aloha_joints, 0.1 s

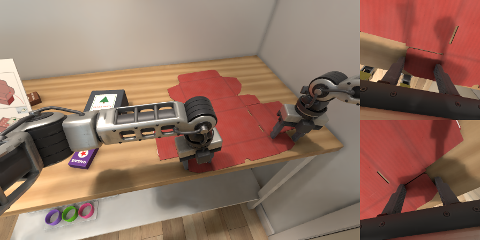R joints 93 65 -122 92 -88 59 -141, 430 -377 14, 2 4 -100, -21 -98 -4, 60. L joints 62 4 -87 90 -119 88 -83, 357 -74 14, 1 -6 -100, 20 -98 6, 61. Torso joints 463. Base. Head -4 49. Camera 117 -6 483, 65 -5 -75, -7 -100 0
[1.078, 0.071, -1.517, 1.578, -2.070, 1.531, -1.449, 0.55, 1.617, 1.127, -2.123, 1.614, -1.544, 1.022, -2.465, 0.55, 0.463, 0.000, 0.000, 0.000, -0.071, 0.856]

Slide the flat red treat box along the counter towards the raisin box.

[1.077, 0.182, -1.526, 1.693, -2.065, 1.523, -1.476, 0.55, 1.621, 1.121, -2.132, 1.738, -1.593, 1.016, -2.389, 0.54, 0.463, 0.000, 0.000, 0.000, -0.070, 0.854]
